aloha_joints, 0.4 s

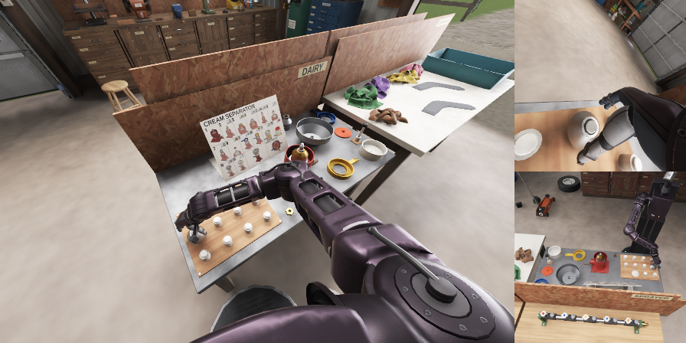R joints 64 11 -102 89 46 -46 34, 422 127 63, -5 -7 -100, 50 86 -9, 81, tips 13 -8 104, 20 87 105, 5 87 105, -8 33 56, -18 32 50. Torso joints 692. Base. Head -18 50. Camera 124 -25 679, 61 -20 -77, -31 -95 0
[1.112, 0.195, -1.774, 1.560, 0.799, -0.802, 0.587, 1.00, 0.013, -0.008, 0.104, 0.020, 0.087, 0.105, 0.005, 0.087, 0.105, -0.008, 0.033, 0.056, -0.018, 0.032, 0.050, 0.692, 0.000, 0.000, 0.000, -0.313, 0.873]

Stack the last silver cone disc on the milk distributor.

[1.077, 0.185, -1.783, 1.507, 0.782, -0.764, 0.568, 1.00, 0.013, -0.007, 0.104, 0.020, 0.087, 0.105, 0.005, 0.087, 0.105, -0.008, 0.033, 0.056, -0.018, 0.032, 0.050, 0.692, 0.000, 0.000, 0.000, -0.313, 0.873]
